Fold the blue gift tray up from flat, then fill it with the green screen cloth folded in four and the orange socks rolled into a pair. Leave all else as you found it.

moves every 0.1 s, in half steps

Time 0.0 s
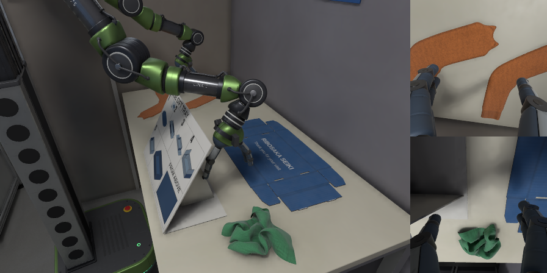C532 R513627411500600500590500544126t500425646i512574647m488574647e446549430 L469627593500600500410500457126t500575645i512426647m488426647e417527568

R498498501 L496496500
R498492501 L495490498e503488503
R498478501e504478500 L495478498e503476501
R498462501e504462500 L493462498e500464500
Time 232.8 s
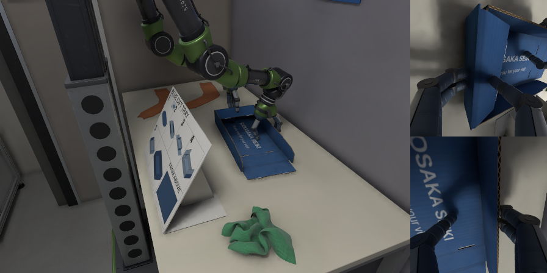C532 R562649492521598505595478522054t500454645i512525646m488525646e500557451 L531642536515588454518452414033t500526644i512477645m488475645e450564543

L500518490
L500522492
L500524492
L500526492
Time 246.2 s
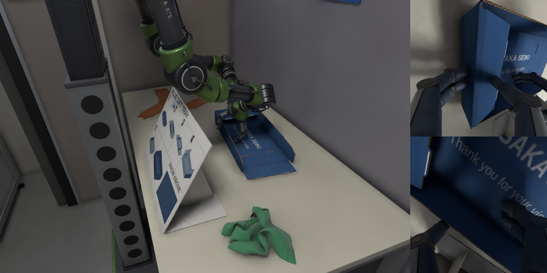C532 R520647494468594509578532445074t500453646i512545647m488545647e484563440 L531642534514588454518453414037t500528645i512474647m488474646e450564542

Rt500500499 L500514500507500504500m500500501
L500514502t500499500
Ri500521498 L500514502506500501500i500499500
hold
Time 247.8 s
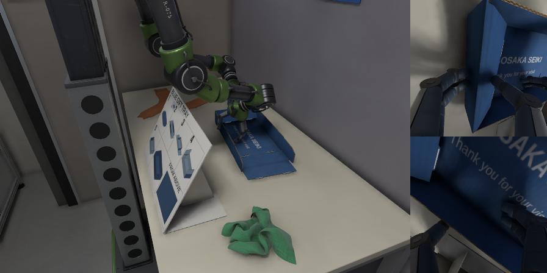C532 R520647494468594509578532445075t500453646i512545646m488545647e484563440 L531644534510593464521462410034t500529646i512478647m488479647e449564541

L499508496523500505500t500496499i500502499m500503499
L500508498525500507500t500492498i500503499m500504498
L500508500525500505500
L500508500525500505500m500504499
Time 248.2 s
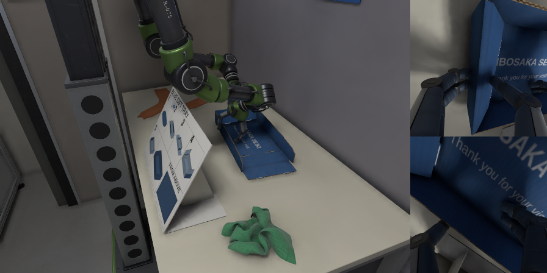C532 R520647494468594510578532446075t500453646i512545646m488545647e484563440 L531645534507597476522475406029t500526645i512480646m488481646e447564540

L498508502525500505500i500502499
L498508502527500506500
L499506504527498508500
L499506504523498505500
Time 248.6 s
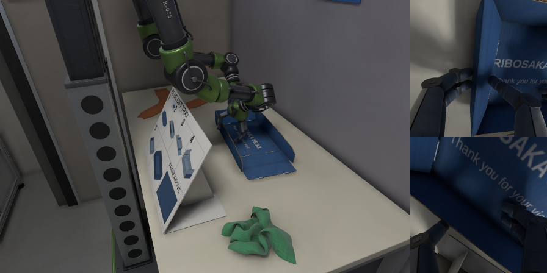C532 R520647494468594510578532446075t500453646i512545646m488545647e484563440 L531646535504599489522488403025t500524644i512482645m488483646e446565538

L499504504520498504500
Ri500522499 L500504502516500503500
L500504502514500503500
hold
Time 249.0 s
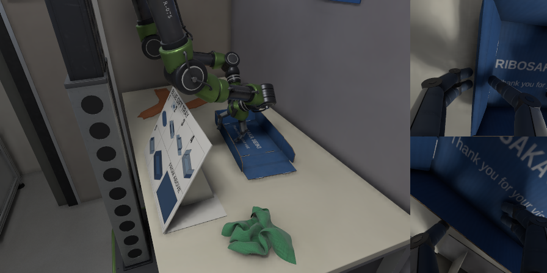C532 R520647494468594510578532446075t500453646i512545647m488545647e484563440 L531646535503600497523496403025t500524644i512482645m488483646e445565537

Ri500523498
hold
hold
L500500500500500500500
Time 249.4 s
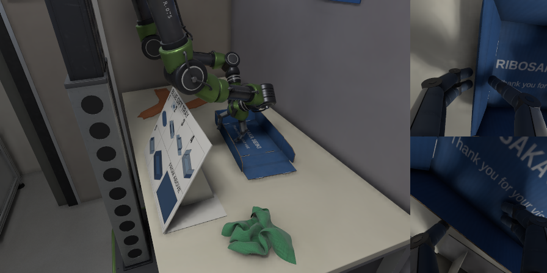C532 R520647494468594510578532446075t500453646i512545647m488545647e484563440 L531646535503600498523498403025t500524644i512482645m488483646e445565537

hold
hold
hold
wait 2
Rt500501499
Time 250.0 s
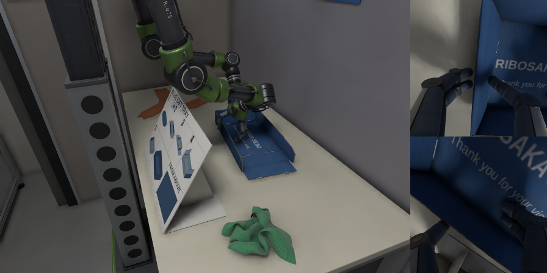C532 R520647494468594510578532446075t500453646i512545647m488545647e484563440 L531646535503600498523497403025t500524644i512482645m488483646e445565537

Ri500523497 Lt500497500i500501500m500501500
hold
hold
hold
Rt500500501
hold
hold
hold
hold
Rt500499500
hold
hold
hold
hold
Rt500501500i500522498
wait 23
Rt500501499
hold
hold
hold
hold
Rt500500501i500521498
hold
hold
hold
hold
hold
hold
hold
hold
hold
hold
hold
hold
hold
hold
hold
hold
hold
Ri500521499
hold
hold
hold
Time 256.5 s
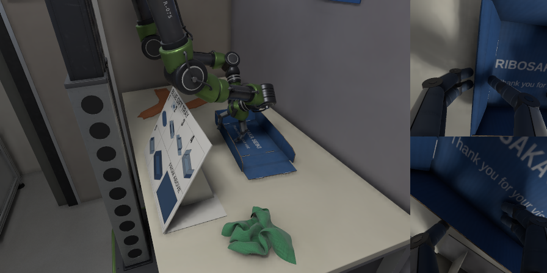C532 R520647494468594510578532446075t500453645i512545647m488545647e484563440 L531646535503600498523497403023t500524645i512483645m488484646e445565537

Ri500521498
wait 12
Rt500500499
hold
hold
hold
hold
hold
Rt500501501i500521497
hold
hold
R500508498i500521498
hold
hold
hold
hold
Ri500520499
hold
hold
hold
hold
hold
Lt500502501i500506501m500506501
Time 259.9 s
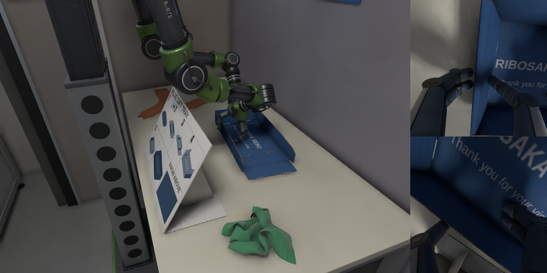C532 R520647494468594510578532446075t500453646i512546646m488545647e484563440 L531646535503600498523497403023t500524644i512483645m488484646e445565537

Ri500520500 Lt500493502i500507501m500508500
Lt500491501i500507500m500508499
Lt500491500i500509498m500510497
Li500510497m500511496
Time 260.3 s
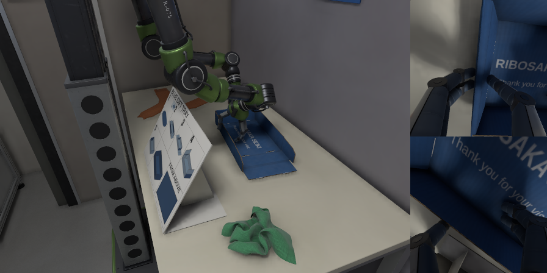C532 R520647494468594509578532446075t500454646i512546647m488545647e484563440 L531646535503600498523497403017t500522647i512488647m488488647e445565537

Lt500494499
Lm500510497
R500508498t500499500
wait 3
Rt500501500i500519498 L500502498496500499500
L500502500490500498500
L500502500486500497500
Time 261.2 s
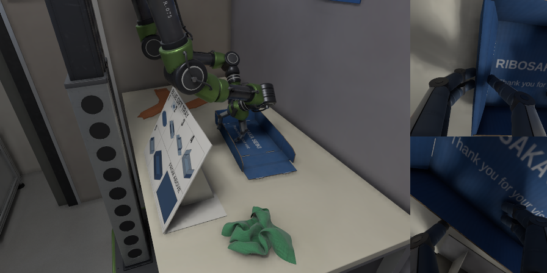C532 R520647494468594509578532445075t500453646i512546647m488545647e484563440 L531646536503600496523496403017t500522647i512489647m488489647e445565537

L500502500484500497500
L500502500484500497500
L500502500484500497500
L500502500486500497500
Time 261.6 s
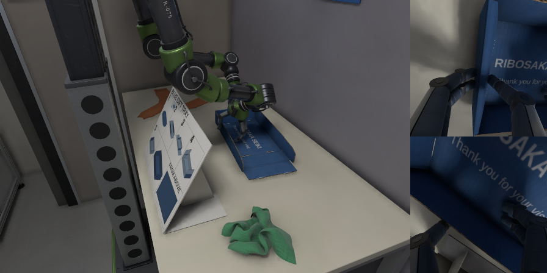C532 R520647494468594509578532445075t500453646i512546647m488545647e484563440 L531646536505599488523487403017t500523648i512489646m488490647e445565538

Ri500518498 L500502498488500498500
hold
hold
L499500496
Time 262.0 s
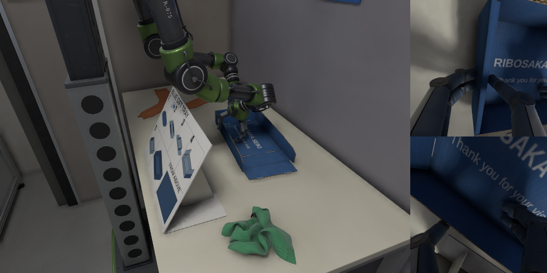C532 R520647494468594509578532445075t500453646i512547646m488545647e484563440 L531646536506598483522482404017t500523648i512490646m488490646e446565539

hold
Ri500517499
Rt500500499i500516499
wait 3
R498506498 Lt500487498m500507497
Ri500515499 Lt500479494i500512496m500512495
R498508498t500501501 Li500515494m500516492
Ri500515500 Lt500480493i500516493
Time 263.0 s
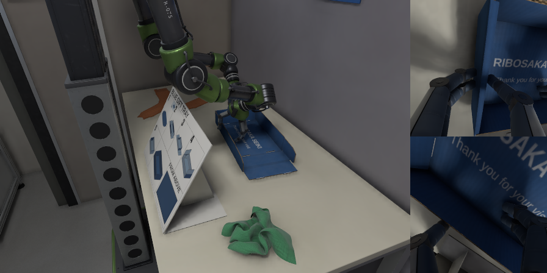C532 R520647494468594509578532445075t500453645i512547646m488545647e484563440 L531646536506598483522482404015t500521648i512490646m488490646e446565539

hold
Ri500514500 Li500516492
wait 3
L498500498494500499500
Ri500513500 L498500500488500498500
L498500500483500494500
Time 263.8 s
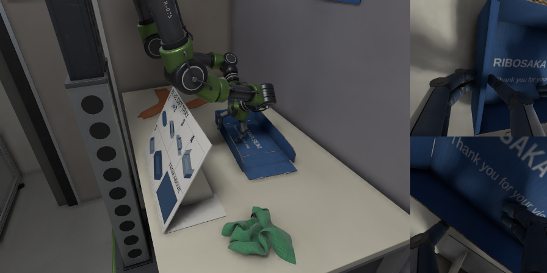C532 R520647494468594509578532445075t500453646i512547646m488545647e484563440 L531646536506598481522480405015t500521648i512490646m488490646e446565539

L498500500481500494500
L498498500480500496500
L498498500480500496500
L498498498480500496500
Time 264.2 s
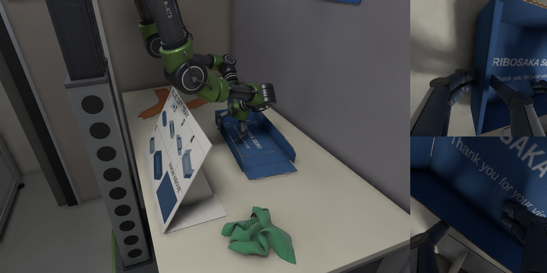C532 R520647494468594509578531445075t500453646i512547646m488545647e484564440 L531646536509595472522470407014t500521648i512491645m488491646e448564540

Ri500512500 L498498498480500496500
L498496498
hold
Ri500512501
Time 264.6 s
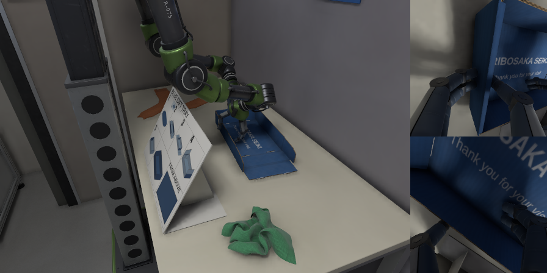C532 R520647494468594509577531445075t500453646i512547646m488545647e484564440 L531646537510593464521463410014t500521648i512491645m488491645e449564542

hold
Ri500511501
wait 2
R498508498i500511500 L502498492500502502500t500490497i500503499m500503499
L504498489501502504500t500499500i500501500m500501500
L504500489503502505500t500502500i500499500m500499500
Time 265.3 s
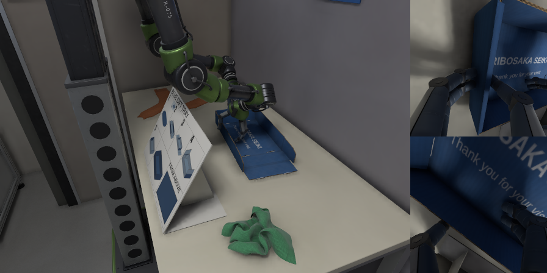C532 R520647494469594509578531445075t500453646i512546647m488545647e484564440 L531646536510593464521463410015t500521648i512490646m488489646e450564542

Rt500500499 L502504490507502504500t500504500i500499500m500499500
L502508492513500505500t500504499i500498499m500498499
Ri500510500 L502510492520500504500t500504499i500493500m500493500
L502514492523500505500t500508497i500484500m500484500
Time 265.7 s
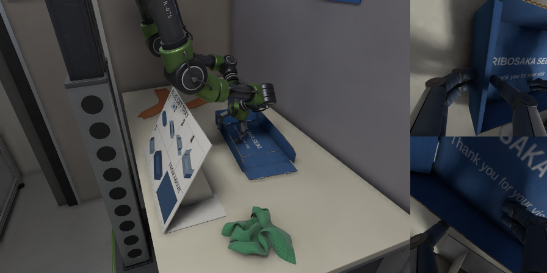C532 R520647494469594509578531445075t500453645i512546647m488545647e484563440 L531646535507595470522469407027t500528648i512485646m488485646e450564541

Rt500500501 L502514492525500505500t500505497i500483500m500483500
L501514494525500505500t500503496i500489500m500489500
Rt500501501 L501514494525500505500t500499497i500497500m500497500
L501514496523500505500t500498498m500501500
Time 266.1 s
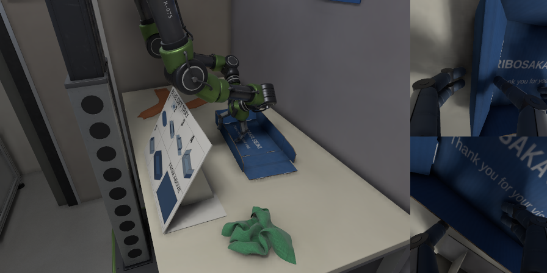C532 R520647494468594509578531445076t500452646i512546647m488545647e484563440 L531648535504598483522482404047t500534644i512470646m488470646e448564539

Rt500502500 L501512496522500505500t500497500i500502501
L500510498516500503500t500496500
L498506498512500502500t500496501m500501500
hold
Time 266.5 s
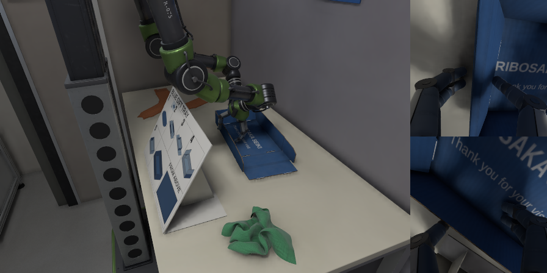C532 R520647494468594509578532445075t500453646i512546647m488545647e484563440 L532650534502600492522492403043t500531644i512472647m488471646e448564538

Lt500497501
Rt500502500 L498502500t500497501
hold
Lt500498501
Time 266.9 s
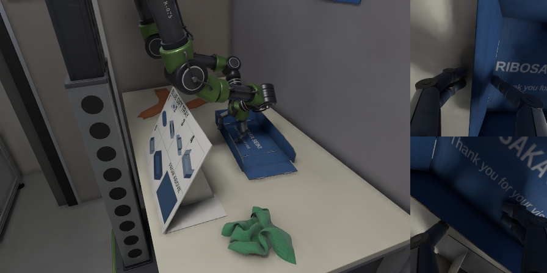C532 R520647494468594509578531445075t500453646i512546647m488545647e484563440 L531650534502600494522494403041t500529645i512472647m488472646e448564538

hold
Lt500499500i500505499m500503500
Ri500510500 Lt500500499i500506500m500504501
Lt500501500
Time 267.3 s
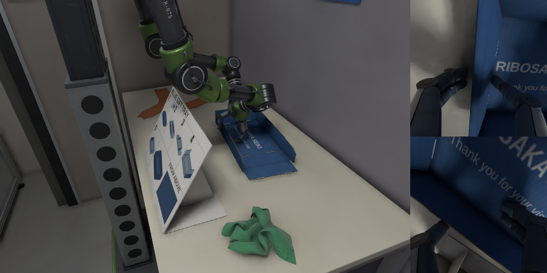C532 R520647494468594509578531445075t500453646i512546647m488545647e484563440 L531650534502600494522493403039t500529646i512474647m488473646e448564538

Li500505500m500505500
Li500505500m500506500
Li500506500m500506500
Li500505500m500506500
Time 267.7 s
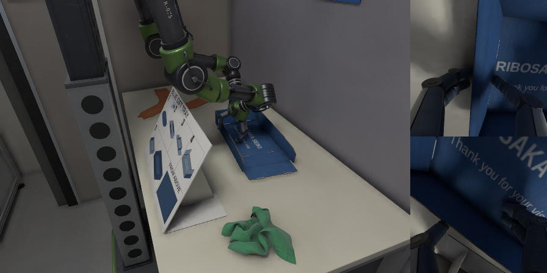C532 R520647494468594509578531445075t500453646i512546646m488545647e484563440 L531651534502600494522493403035t500531646i512480647m488479647e448564538

Li500505500m500506500
Li500501500m500506500
Li500501500m500501500
Lt500489497i500508497m500507497
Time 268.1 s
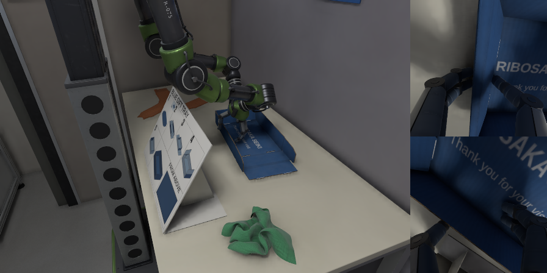C532 R520647494468594509578531445075t500453645i512546646m488545647e484563440 L531650534502600494522494403031t500531646i512483647m488483647e448564538

Lt500479494i500516494m500514494
Lt500473490i500521491m500520491
Lt500480492i500520491m500520491
Ri500509500 Lt500480492i500522491m500521491
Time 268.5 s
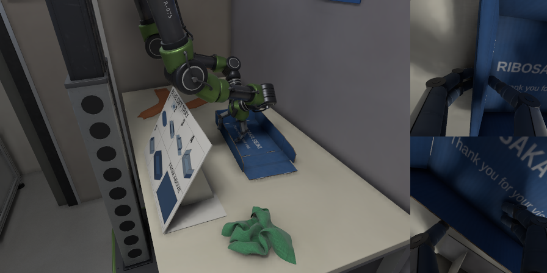C532 R520647494468594509578531445075t500454645i512546646m488545647e484563440 L531651535502600494523494403020t500522644i512486646m488486646e448564538

hold
hold
hold
hold
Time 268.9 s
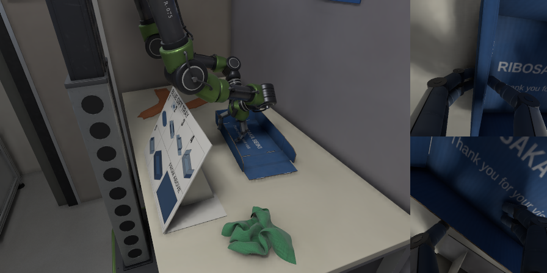C532 R520647494468594509577531445075t500454646i512546646m488545647e484563440 L531651535502600494523494403017t500521643i512487646m488487646e448564538

Ri500508501 L499496496
hold
hold
L499494496
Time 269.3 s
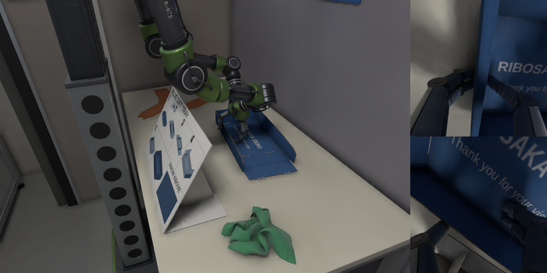C532 R520647494468594509577531445075t500454646i512546646m488545647e484564440 L531651535502600494523494403016t500521643i512488646m488487646e448564538

hold
Ri500507501
hold
R496508499t500501500
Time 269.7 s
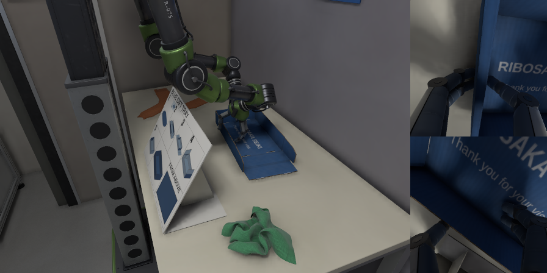C532 R520647494468594509577531445075t500454646i512546646m488545647e484564440 L531651535502600494523494403015t500520643i512488646m488488646e448564538

Lt500484494i500520490m500519491
Rt500501500
Rt500501500
Rt500499500
Rt500499500i500506501
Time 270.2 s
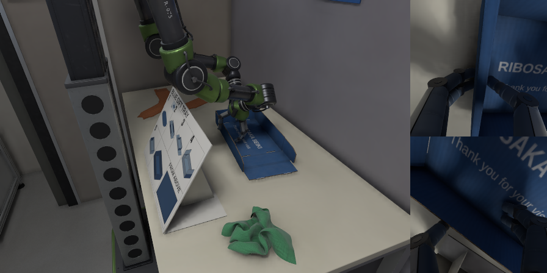C532 R520647494469594509578531445075t500454645i512546646m488545647e484564440 L531651535502600494523494403015t500520643i512488646m488488646e448564538

hold
hold
Rt500501500
Ri500506502 L499494496
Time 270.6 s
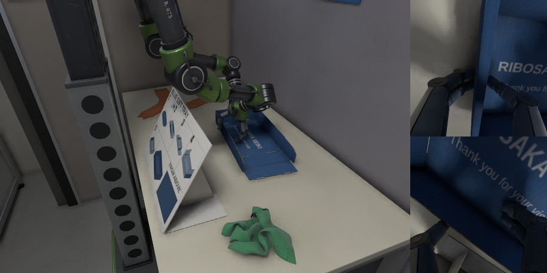C532 R520647494469594509577531445075t500453645i512546646m488545647e484564440 L531651535502600494523494403015t500520643i512488646m488488646e448564538

L498494498
L498494500
Ri500506501
R496508499 L500494500
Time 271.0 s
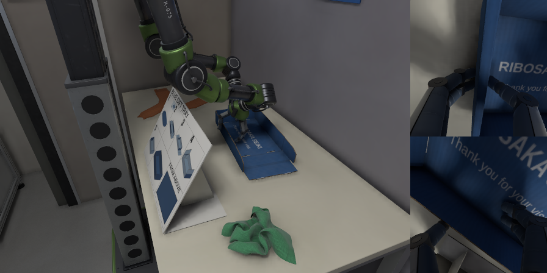C532 R521647494469595509578531445075t500453645i512546647m488545647e484564440 L531651535502600494523494403014t500520643i512489646m488489645e448564538

L500494502
hold
L500494502
L500494502
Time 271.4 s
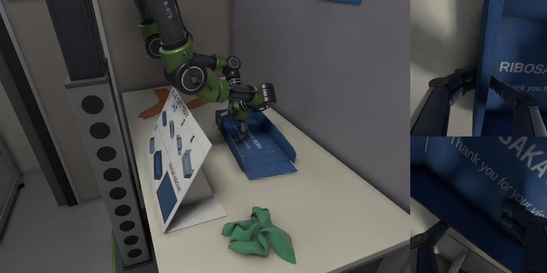C532 R521647494469595509578531445075t500453645i512545647m488545647e484564440 L531651536502600494522494403013t500520643i512490645m488490645e448564538

Lt500483494i500520491m500518492
Ri500506500 L498494502
hold
hold
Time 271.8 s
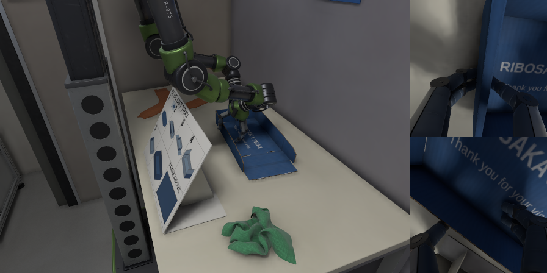C532 R521647494469595509578531445075t500453645i512546646m488545647e484564440 L531651536502600494522494403012t500520644i512492646m488492645e448564538

hold
R496506499i500506501
hold
R496508499
R496508499499500504500
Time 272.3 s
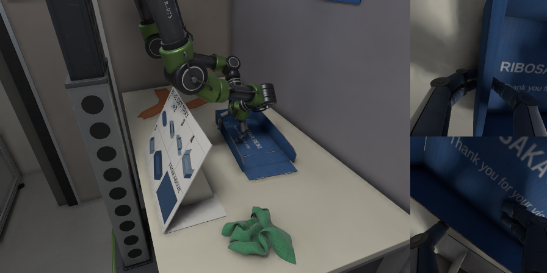C532 R521647494468594509578531445075t500453645i512546646m488545647e484564440 L531650536502600494523494403011t500520644i512492646m488492645e448564538

hold
hold
Rt500502500
hold
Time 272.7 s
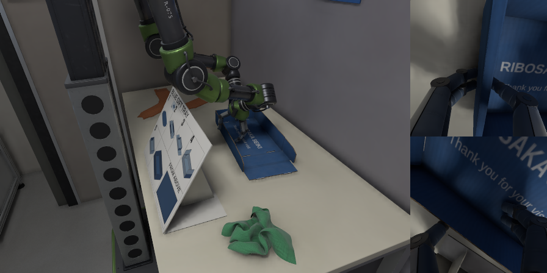C532 R521647494468594509578531445075t500453645i512546646m488545647e484564440 L531651536502600494523494403011t500520643i512492645m488492645e448564538

hold
L500496500
hold
L500496502
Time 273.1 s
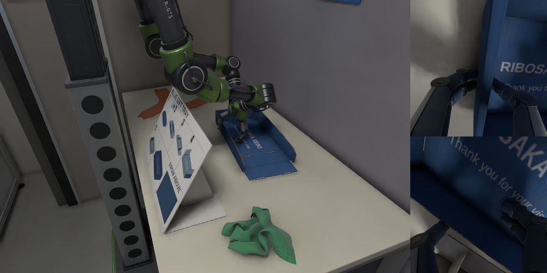C532 R521647494469595509578531445075t500453645i512546646m488545647e484564440 L531651536502600494523494403011t500519643i512492645m488492645e448564538

L497494503t500481493i500519490m500518491
L497494505
hold
L497496505
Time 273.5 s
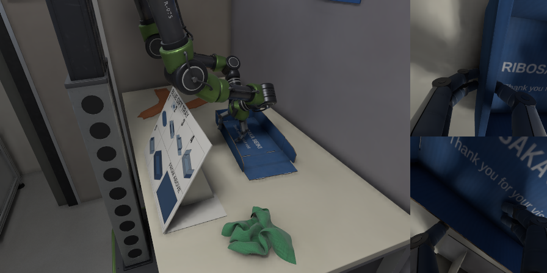C532 R521647494469595509578531445075t500454645i512545646m488545647e484564440 L531651537502600494522494403005t500516643i512494645m488494645e448564538

Lt500484494i500518491m500517492
Ri500506502 L497496503
hold
Lt500482492
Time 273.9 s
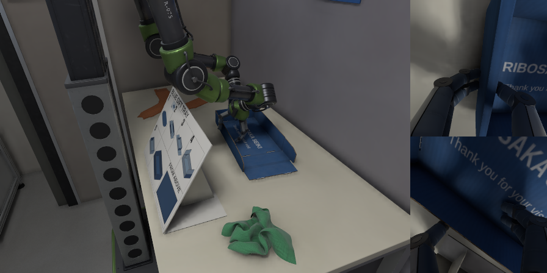C532 R521647494469595509578531445074t500453645i512545647m488545647e484564440 L531651537502600494522494403004t500517644i512496645m488496645e448564538

Rt500501501i500507501
L500496502
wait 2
Rt500502500
Ri500508500
hold
Rt500502499
L498498500
L498500500
L498502500
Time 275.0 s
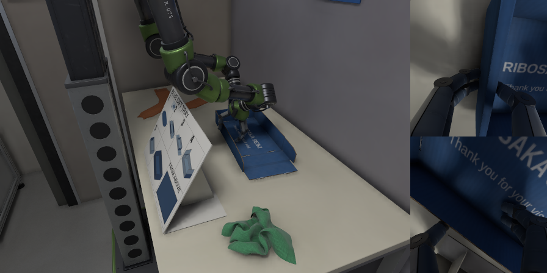C532 R521647494469595509578531445074t500454645i512545646m488545647e484563440 L531651537502600494523494403004t500517644i512496645m488496645e448564539

L500502500
Ri500508501 L500504500
hold
R495508497 L498506500
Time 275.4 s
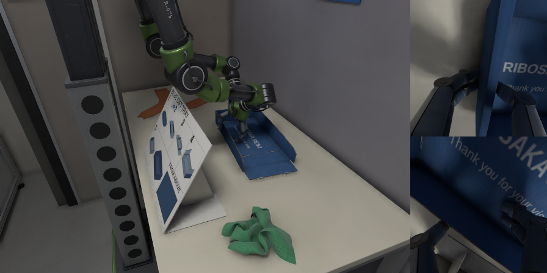C532 R521647494469595509578531445074t500454645i512546647m488545647e484563440 L531651537502600494522494403004t500517644i512496645m488496645e448564539

Rt500500501
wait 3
Rt500500499
hold
hold
Lt500484494i500515492m500514492
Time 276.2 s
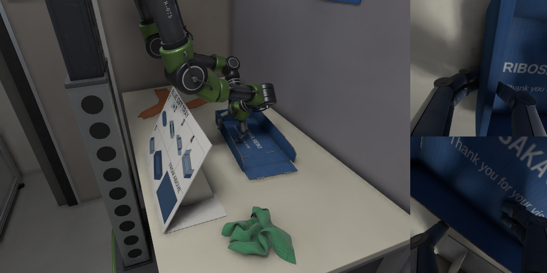C532 R521647494469595509578531445075t500453645i512545647m488545647e484563440 L531651537502600494522493403004t500517644i512496645m488496645e448564539

Lt500488496i500512494m500511494
Rt500501500 L498506500t500491498i500509496m500508496
Lt500493498i500508496m500507496
Lt500494499i500507497m500506498
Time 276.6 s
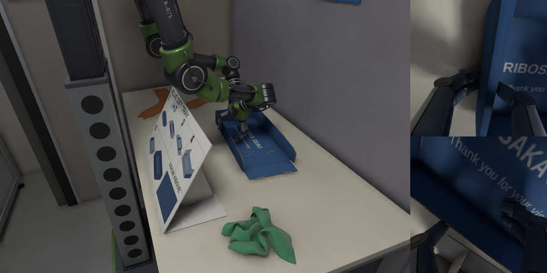C532 R521647494469595509578531445075t500453645i512545647m488545647e484563440 L531651537502600494522493403005t500518644i512496645m488496645e448564539

L498508500t500495499i500506497m500504498
Ri500509500 Li500505498
Rt500501501 Lt500495499i500504499m500503499
Li500503499
